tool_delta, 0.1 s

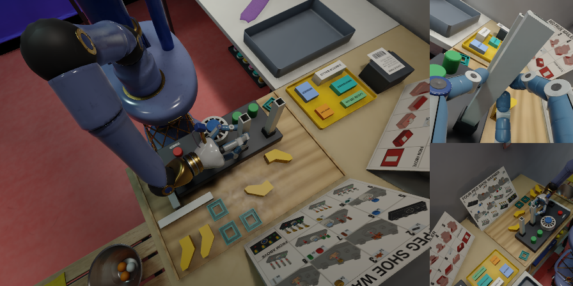R 45 548 259, 82 15 56, 56 1 -83, 23, tips 0 -25 147, 13 10 144, -13 10 144. Base. Camera 726, -6 92 40, 100 6 0

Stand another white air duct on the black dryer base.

R495500501500500500486t500510496i497495498m504495498 B500500500
